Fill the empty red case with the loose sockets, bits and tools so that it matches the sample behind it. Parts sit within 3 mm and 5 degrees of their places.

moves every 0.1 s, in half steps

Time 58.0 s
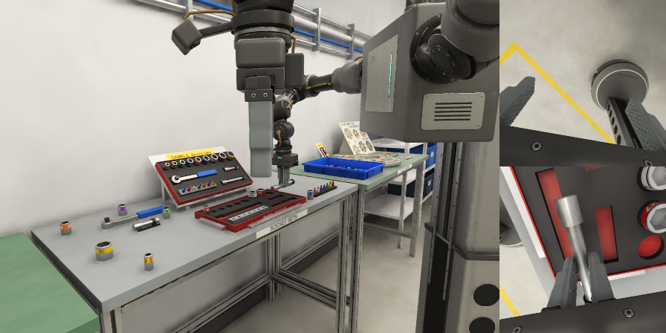C511 R534574544502600503426499567015e554476594 L505515341500600500509500600110e555437307

R492536429499500499500
R496544460
R499540487
R503526500
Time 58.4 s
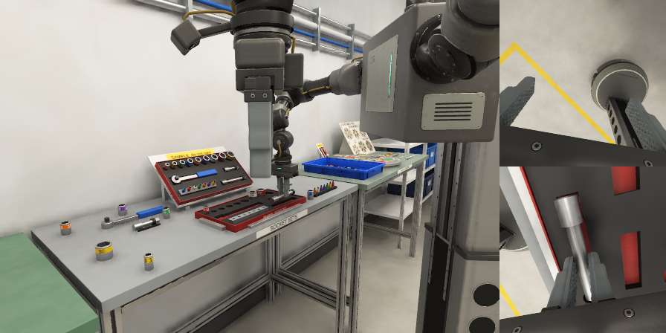C511 R534583537503600503426500567015e545483586 L505515341500600500509500600110e555437307

R501510501
R500502500
hold
hold
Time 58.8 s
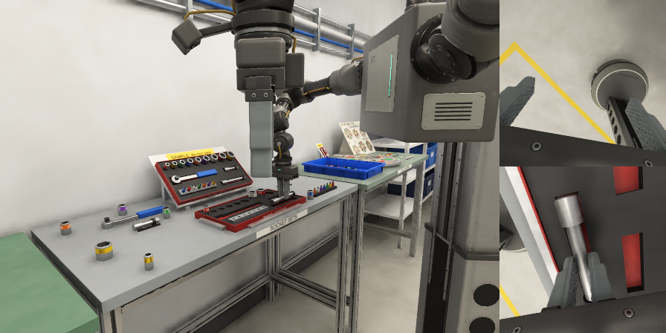C511 R534584537502600502426500567015e545484586 L505515341500600500509500600110e555437307

hold
hold
R500500500
R501502499501500499500
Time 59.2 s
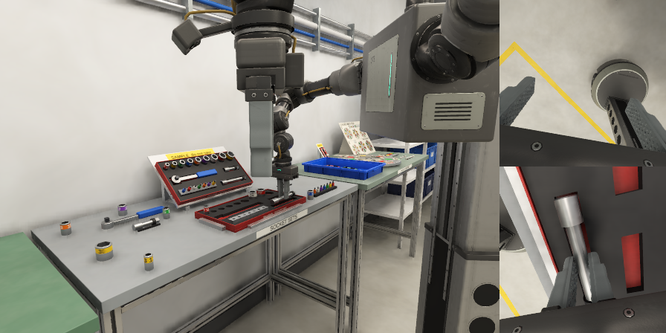C511 R534584537503600502426500567015e545484586 L506515341500600500509500600110e555437307

R501504499
R501506499500500497500
R500506500
R500506500
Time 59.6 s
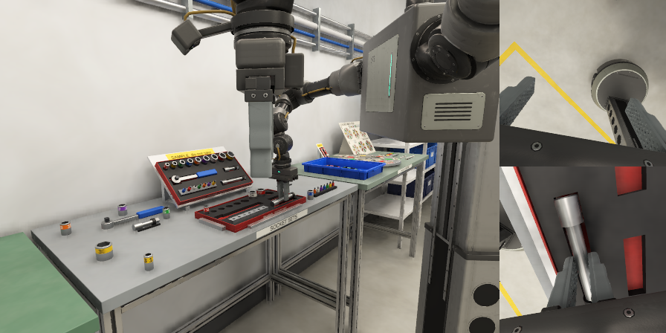C511 R534586537504600503426501567015e544485585 L505515341500600500509500600110e555437307

R499504499
R500504497497500503500
R500506500496500504500
R501506501496500504500
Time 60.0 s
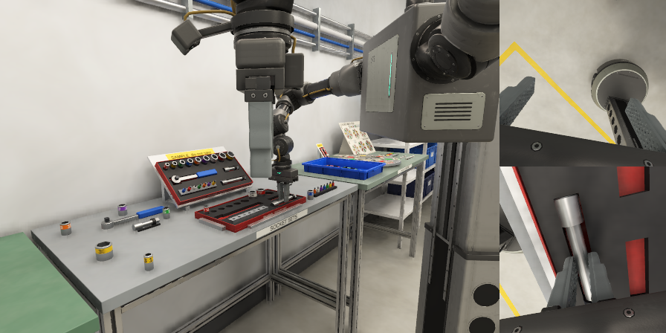C511 R534587536502600501426501567015e546487586 L505515341500600500509500600110e555437307

R501504501
hold
hold
hold
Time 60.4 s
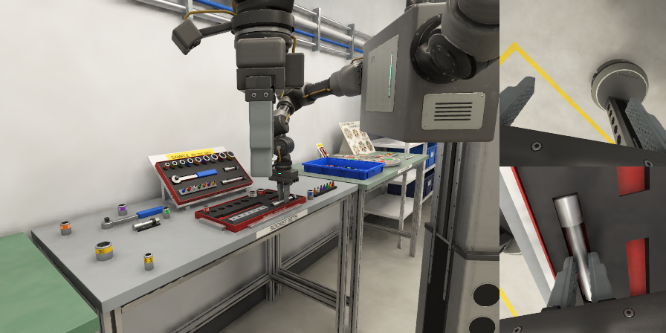C511 R534588537502600500426501567015e547487587 L505515341500600500509500600110e555437307

R500500500500500500510
R500500500499500501509
hold
R500502500500500500500
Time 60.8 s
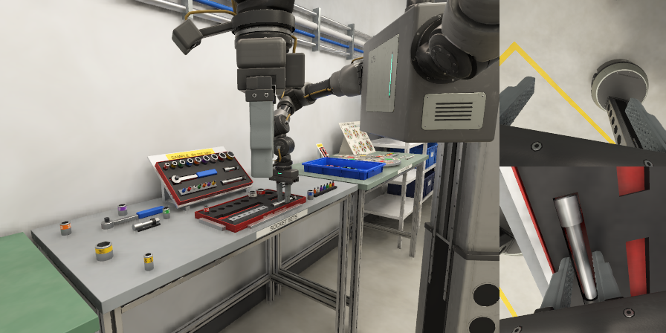C511 R534588537501600500426501567024e547487587 L506515341500600500509500600110e555437307

R500492500
R500476500501500501500
R506452503
R516426512
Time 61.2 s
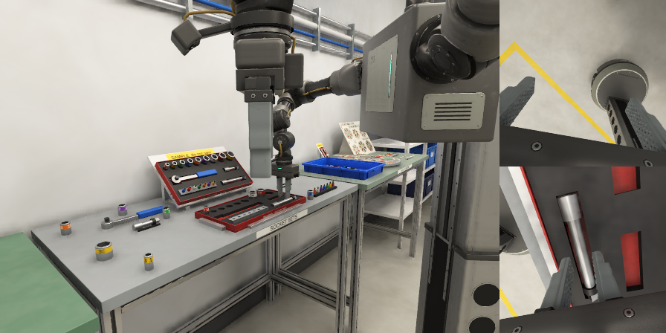C511 R534581537500600500426500567024e548484588 L505515341500600500509500600110e555437307

R540430529500498500520e538448536
R567458550500494500500
R586486565500494500500
R594498571500494500500
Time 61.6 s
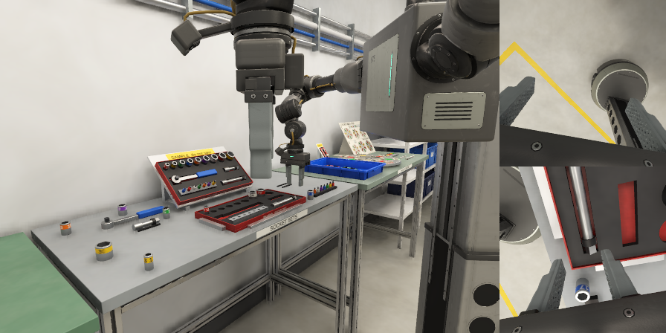C511 R548573547500600500424500565044e561477598 L505516341500600500509500600110e554437307

R592506568500494500500
R586516562500494500500
R564524547
R536532527500498500500
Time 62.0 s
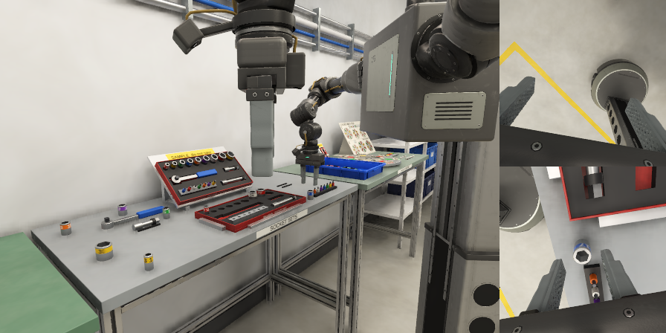C511 R564577559499600500422499562044e585479607 L506515341500600500509500600110e554437307

R512528510
R501516501
hold
hold
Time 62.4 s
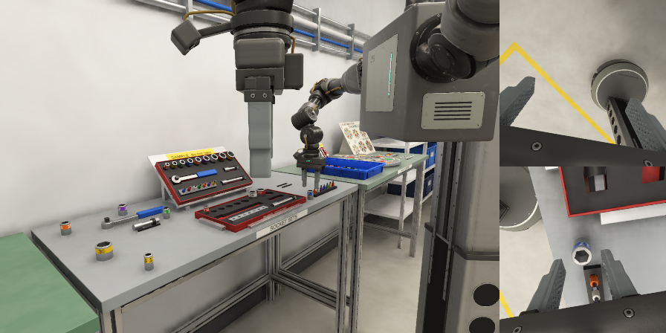C511 R564580559500600500422500562044e588480608 L505515341500600500509500600110e554437307

hold
hold
hold
R500516500
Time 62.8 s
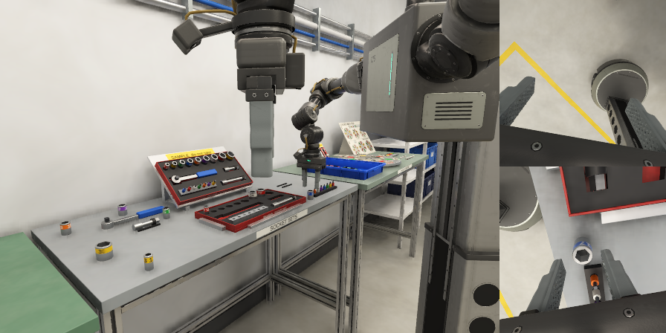C511 R564580559499600500422500562044e588480608 L506515341500600500509500600110e554437307

R499532499
R500540500
R500538500
R500524500
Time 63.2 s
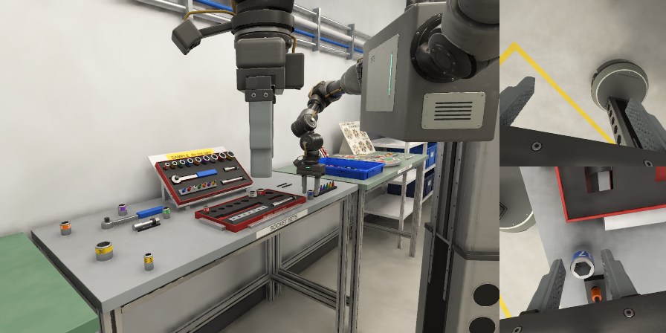C511 R564588559500600500422500562044e585483607 L506515341500600500509500600110e554437307

hold
R500500500500500500500
R501500499499500499470
hold
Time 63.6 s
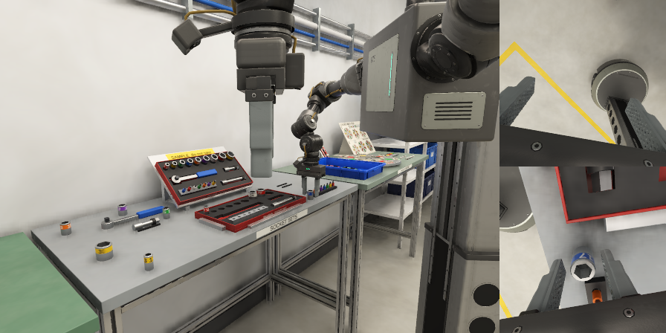C511 R564588559500600500422500562044e585484606 L506515341500600500509500600110e554437307

R500500500500500500500
hold
hold
hold
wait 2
